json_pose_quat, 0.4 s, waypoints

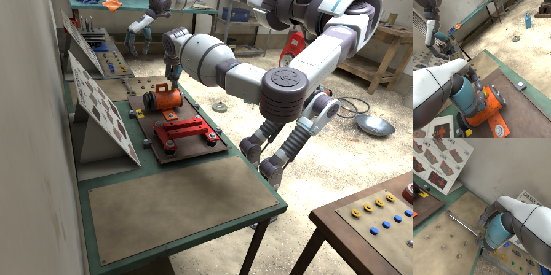R 647 -460 175, 0 0 -100, 100 8 0, 32, tips 21 32 153, 33 84 155, 9 84 154. L 585 -139 124, 0 0 -100, 14 99 0, 0, tips 24 -45 133, 27 -71 135, 9 -54 93. Base. Camera 979 856 608, -42 -70 -57, -89 44 12
{"right": {"position": [0.647, -0.460, 0.175], "rotation": [0.000, 0.677, 0.736, 0.000], "gripper": 0.032, "thumb": [0.021, 0.032, 0.153], "index": [0.033, 0.084, 0.155], "middle": [0.009, 0.084, 0.154]}, "left": {"position": [0.585, -0.139, 0.124], "rotation": [0.002, 0.072, 0.997, -0.001], "gripper": 0.000, "thumb": [0.024, -0.045, 0.133], "index": [0.027, -0.071, 0.135], "middle": [0.009, -0.054, 0.093]}, "base": [0.000, 0.000, 0.000]}

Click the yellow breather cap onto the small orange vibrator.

{"right": {"thumb": [0.022, 0.032, 0.153]}, "left": {"position": [0.586, -0.139, 0.118], "middle": [0.009, -0.055, 0.093]}}
